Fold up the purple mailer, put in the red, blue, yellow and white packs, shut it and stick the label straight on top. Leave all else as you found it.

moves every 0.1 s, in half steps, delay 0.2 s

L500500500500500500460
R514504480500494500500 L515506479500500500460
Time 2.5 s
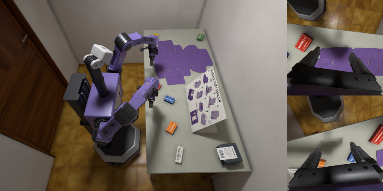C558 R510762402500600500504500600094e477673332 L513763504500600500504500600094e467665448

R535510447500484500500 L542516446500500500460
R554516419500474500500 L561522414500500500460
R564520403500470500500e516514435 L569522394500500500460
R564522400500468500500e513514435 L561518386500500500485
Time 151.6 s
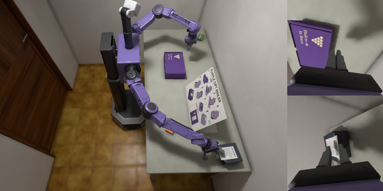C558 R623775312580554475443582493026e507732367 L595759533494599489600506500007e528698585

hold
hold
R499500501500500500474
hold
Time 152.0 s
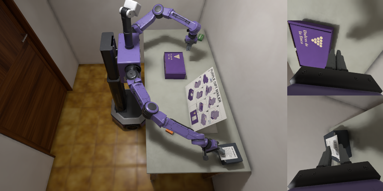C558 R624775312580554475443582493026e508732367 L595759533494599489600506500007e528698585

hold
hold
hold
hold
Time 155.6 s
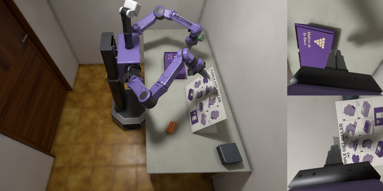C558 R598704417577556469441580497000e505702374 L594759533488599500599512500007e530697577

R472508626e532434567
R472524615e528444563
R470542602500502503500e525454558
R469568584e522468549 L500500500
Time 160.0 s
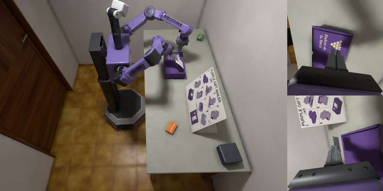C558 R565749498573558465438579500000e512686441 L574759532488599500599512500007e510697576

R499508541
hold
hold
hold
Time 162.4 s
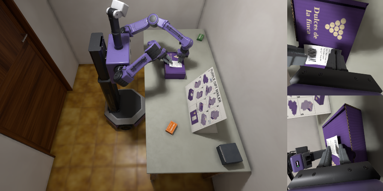C558 R553770508574558466439579500025e512692457 L576776514488599500599512500007e517705563

R428500500500502500493e471478519
R421512501e476486524
R425524500499502501492e492504523
R452550501499500501500e519538521
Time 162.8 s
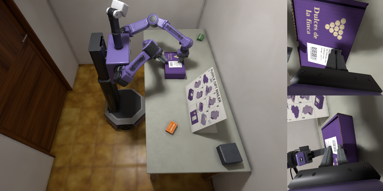C558 R542769508574557466439579501018e508689460 L576776514488599500599512500007e517705563

R484578499e537564519
R508584500e538568518
R518572498e537562508
R523552500e537558497
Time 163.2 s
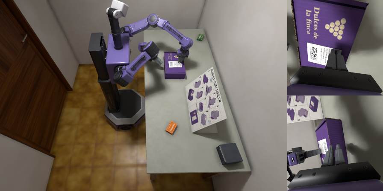C558 R537780508574558465439579500010e512697463 L576776514488599500599512500006e517705563

R524536498e531548491
R520522500
R511510500
hold
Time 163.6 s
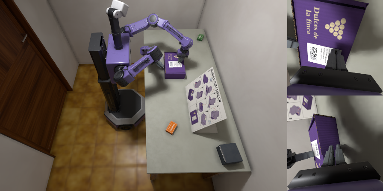C558 R540787508574558465439579500010e517705463 L576776514488599500599512500007e517705563

hold
L501506499501502484500
L500506497500502472500e483474534
L484506496500500472500
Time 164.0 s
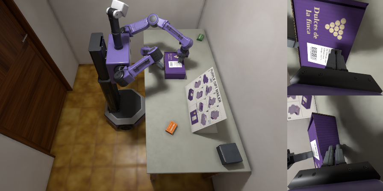C558 R541788508574558465439579500010e517706463 L576776514490599500599510500006e517705564

L465506496
L446506498500500494500
L436506499
L435506501
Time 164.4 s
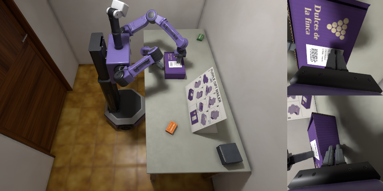C558 R541788508574558465438579500010e517705463 L571777513503600500600497500006e513699570

L435506501e481482526
L435506501
L439504499
L453492496
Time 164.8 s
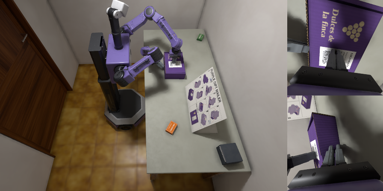C558 R540788508574558465439579500010e517705463 L562777513504600500600496500006e509695574

L474480489
L525476477
L570482465
L604490456e547542429
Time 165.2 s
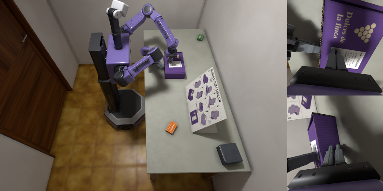C558 R540788508574558465439579500010e517706463 L558774511503600500600497500007e507692575

L613496453e550554420
L590508462
L556520474
L518522487
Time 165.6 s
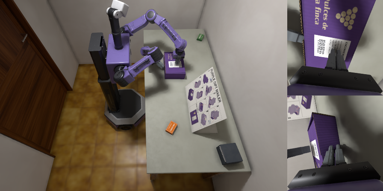C558 R541788508574558465439579500010e517705463 L575774504502600500600498500007e515700562

L491518494
L467510499
L453506499
L443506501
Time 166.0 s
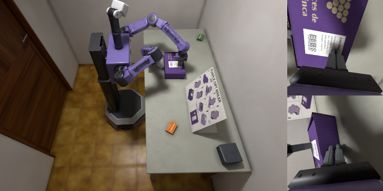C558 R541788508574558465439579500010e517705463 L574777503503600500600497500006e516701560

L438506501
L435506501e483478526
L435506501
L435506501
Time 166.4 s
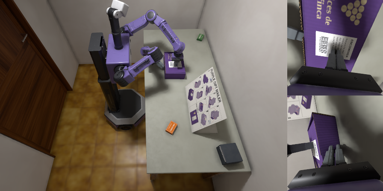C558 R540788508574558465439579500010e517705463 L564777503504600500600496500006e512696565

L441502501500500503540
L462482508500500503540
R500498500 L488456519501500501540
R489486497 L516432538500500500540
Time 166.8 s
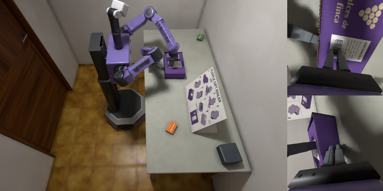C558 R540788508574558465439579500010e517705463 L555776503503600500600497500055e509692568

R479470493500500500540 L530422555500500500539e479486538
R477456475500500500540 L539420569e479492544
R484448456500500500540 L542416577e479494541
R492442436500500500540 L545416580
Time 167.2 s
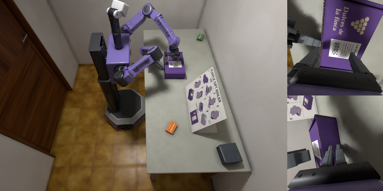C558 R537783506574558466438579500052e516702461 L560763513503600500600497500094e505689574

R496438424500500500540 L545420577
R496432415500502500512e492444408 L532444556
R495428411e489448400 L516472529
R492426408e480450394
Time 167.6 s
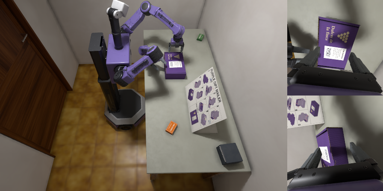C558 R537772493574558466438579500094e515692449 L566751525503600499600497500094e502688580

R488424410e469450391
R483418414e459454390
R481418422e453460396
R485440446
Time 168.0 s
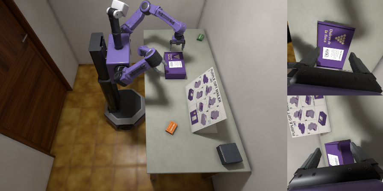C558 R535760480574558466438579501094e511684429 L567750525503600500600497500094e502688580

hold
hold
hold
hold
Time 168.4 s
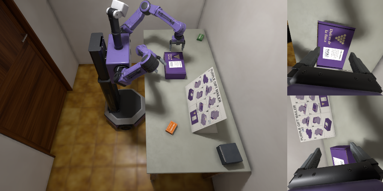C558 R533753474574558466438579501094e506681420 L567750525503600500600497500094e502688580

hold
hold
hold
R499500499
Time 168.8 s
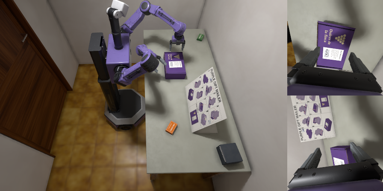C558 R533753473574558465438579501094e506680420 L567750525503600500600497500094e502688580

hold
L499498499
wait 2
L500500500
hold
